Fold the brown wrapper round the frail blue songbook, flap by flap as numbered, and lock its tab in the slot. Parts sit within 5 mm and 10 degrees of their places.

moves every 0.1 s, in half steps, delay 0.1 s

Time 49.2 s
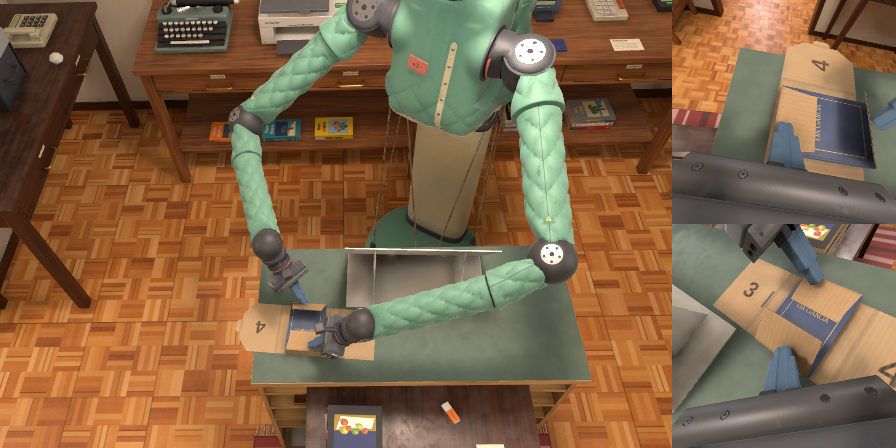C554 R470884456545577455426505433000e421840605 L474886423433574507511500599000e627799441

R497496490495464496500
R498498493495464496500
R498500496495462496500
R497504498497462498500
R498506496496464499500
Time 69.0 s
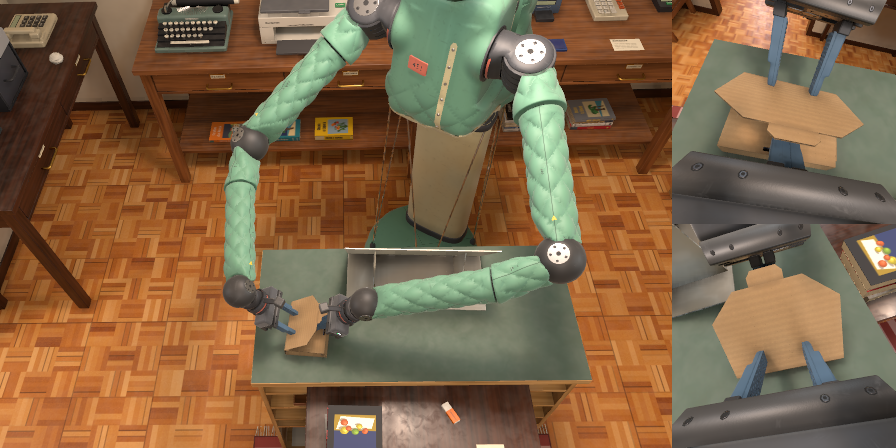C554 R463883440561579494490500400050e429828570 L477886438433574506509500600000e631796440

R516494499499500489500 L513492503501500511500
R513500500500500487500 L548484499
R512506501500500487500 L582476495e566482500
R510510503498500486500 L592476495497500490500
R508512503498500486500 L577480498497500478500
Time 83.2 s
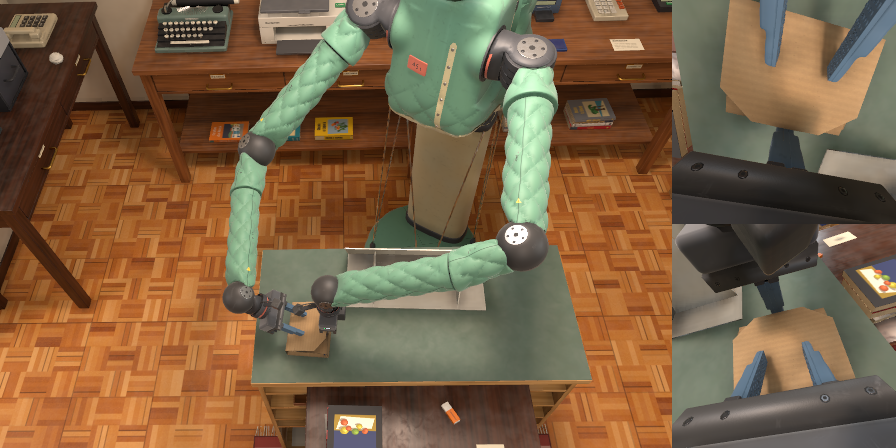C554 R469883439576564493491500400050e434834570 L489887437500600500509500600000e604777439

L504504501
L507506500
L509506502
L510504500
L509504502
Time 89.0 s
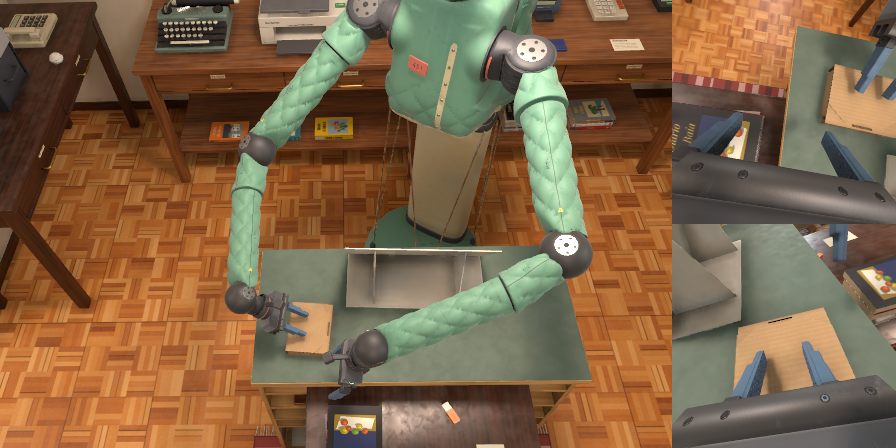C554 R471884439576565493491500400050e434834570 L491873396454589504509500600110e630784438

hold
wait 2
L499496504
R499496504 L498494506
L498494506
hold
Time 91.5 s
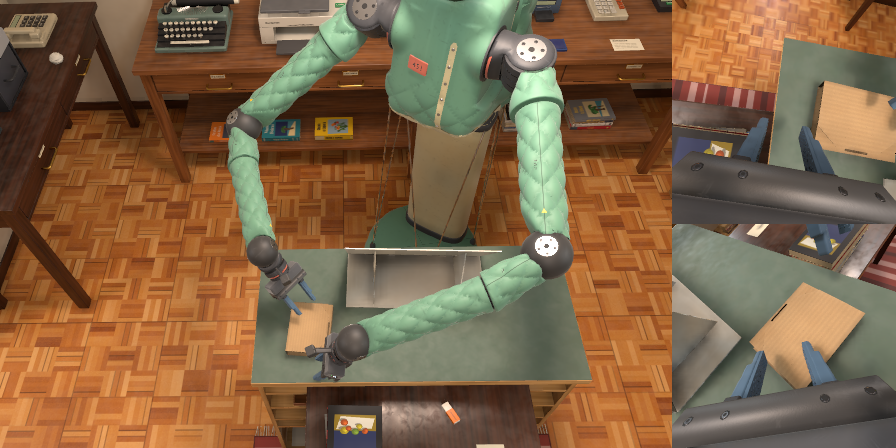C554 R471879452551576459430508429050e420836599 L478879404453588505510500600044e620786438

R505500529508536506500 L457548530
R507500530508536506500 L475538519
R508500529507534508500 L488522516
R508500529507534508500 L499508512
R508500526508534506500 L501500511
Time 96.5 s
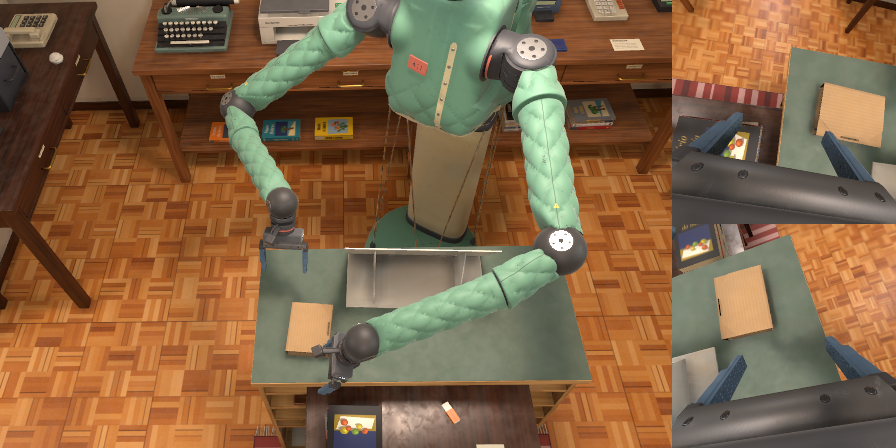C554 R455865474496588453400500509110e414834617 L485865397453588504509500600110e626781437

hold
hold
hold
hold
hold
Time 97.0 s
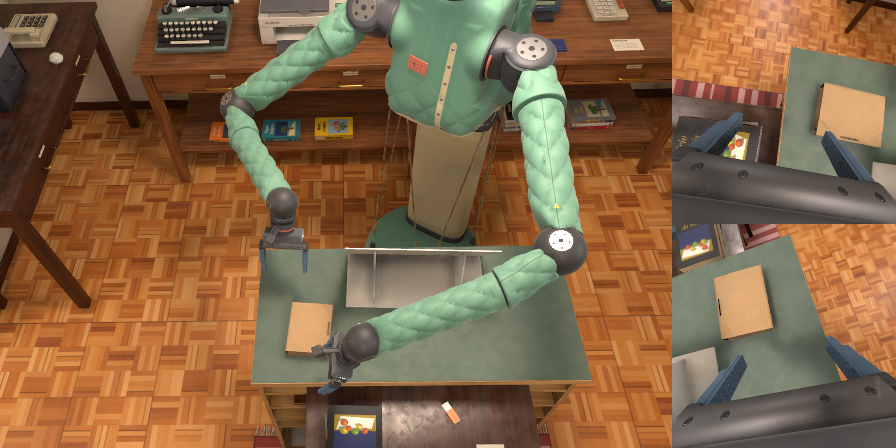C554 R455865474496588453400500509110e414834617 L485865397453588504509500600110e626781437

done
